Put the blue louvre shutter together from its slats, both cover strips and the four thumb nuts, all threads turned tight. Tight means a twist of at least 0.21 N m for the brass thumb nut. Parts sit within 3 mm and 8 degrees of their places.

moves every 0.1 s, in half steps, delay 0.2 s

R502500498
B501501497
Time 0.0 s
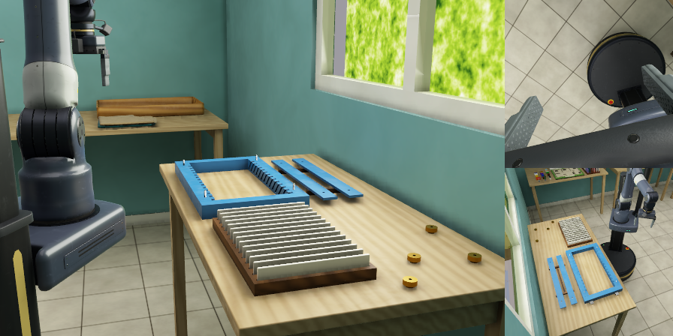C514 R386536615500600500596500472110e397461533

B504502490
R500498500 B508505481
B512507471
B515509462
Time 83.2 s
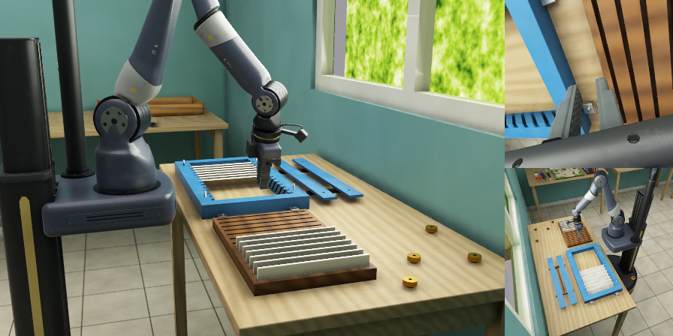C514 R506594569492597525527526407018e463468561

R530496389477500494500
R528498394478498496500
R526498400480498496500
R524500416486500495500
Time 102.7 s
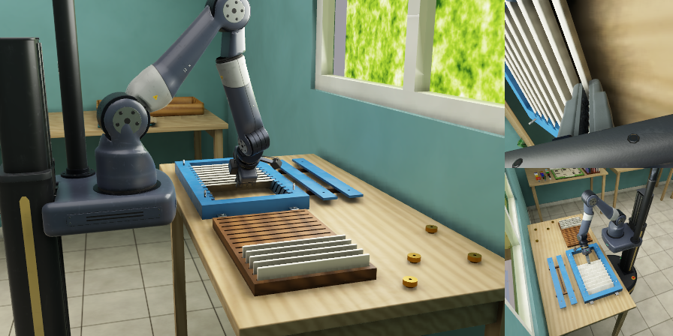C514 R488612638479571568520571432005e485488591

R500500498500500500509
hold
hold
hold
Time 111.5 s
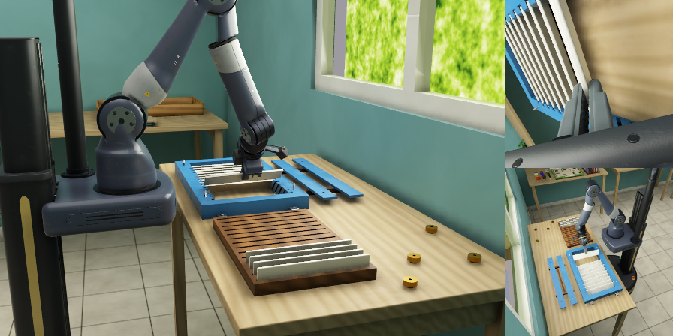C514 R493601620483571569520571432005e479479575

hold
hold
R500500498
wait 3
R497508508502502500500
R493518517
R493518517
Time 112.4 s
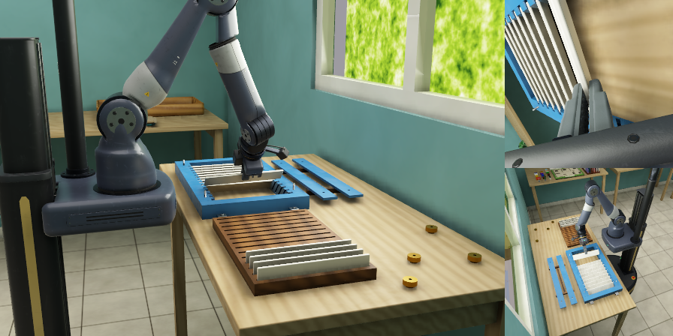C514 R493602620484571569520571432005e479479575

R493512511
R493510509
R495512510500498502500
R494518521498496504500
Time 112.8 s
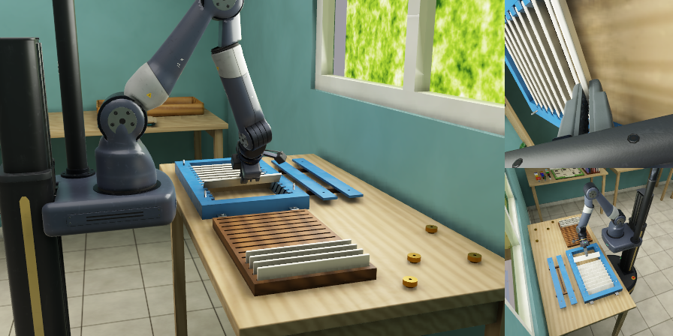C514 R492605623484570569519571432005e482482578

R492528529498496506500
R492532531
R492528527
R493516517500500500500
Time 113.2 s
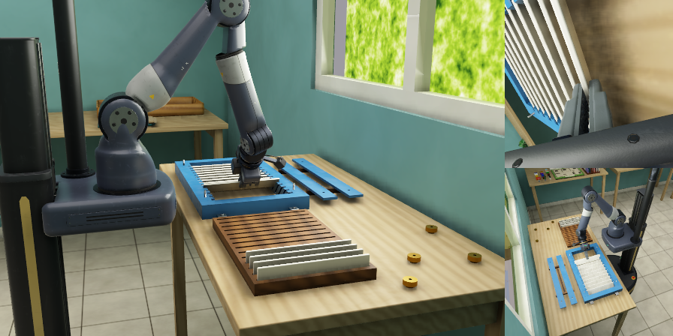C514 R491610628480570568519571432005e485485582

hold
hold
hold
R500500498500500500510
R500500500500500500509
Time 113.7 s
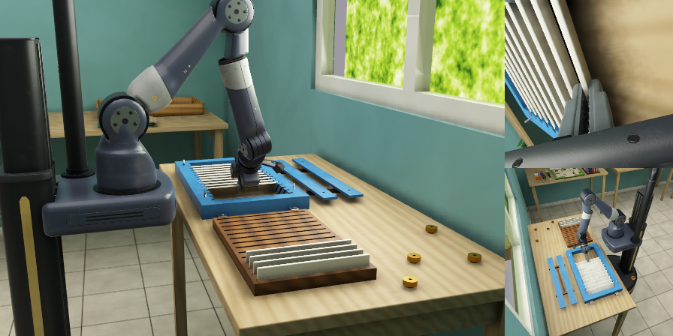C514 R490613631480570568519571432005e487489586

hold
R498498498
R498498498
hold
hold
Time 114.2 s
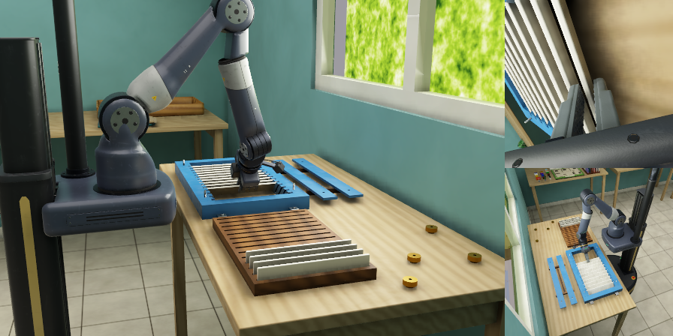C514 R490613631480570568519571432014e487489586

R505482482
R509464463500500500504
R515456441496500498500
R518456426492500499500
R523462410488500497500
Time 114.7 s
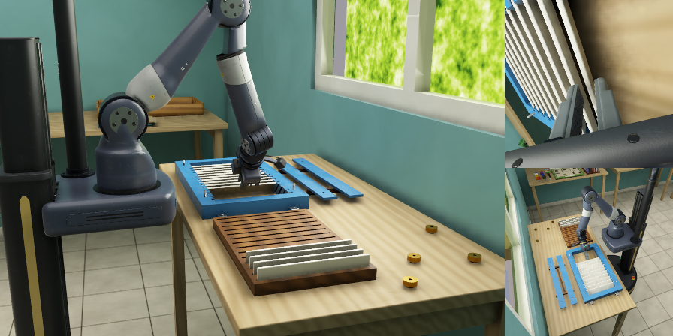C514 R491609626480571568519571432018e485486582

R527470402482500495500
R528476396477500494500
R528480394477498494500
R528482394477498494500
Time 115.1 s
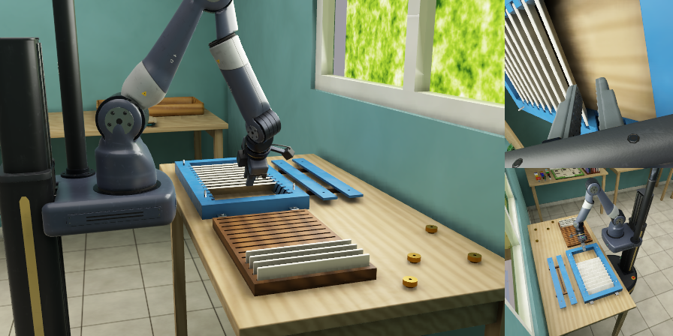C514 R497601607483578560521563425018e478477570

R528484394477500494500
R528488394477500494500
R528490392475500494500
R530490393477500494500
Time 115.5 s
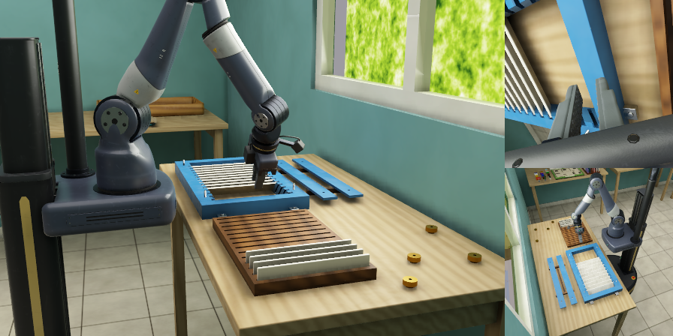C514 R503597584487587547524549416018e471473561

R530490391477500494500
R528492392477500494500
R528494394477500494500
R530494391475498494500
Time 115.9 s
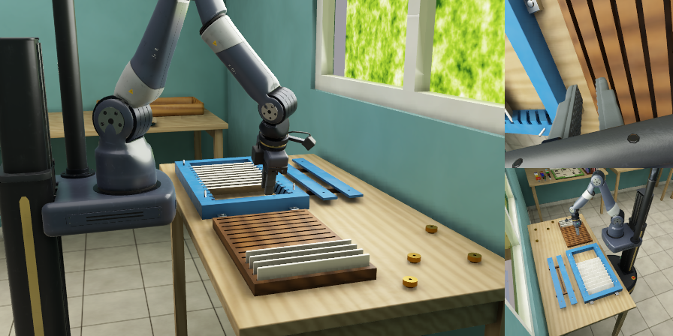C514 R509595561491594532526533409018e467471555

R530496391475498494500
R530496393477500494500
R530496391477500494500
R528496396477500494500
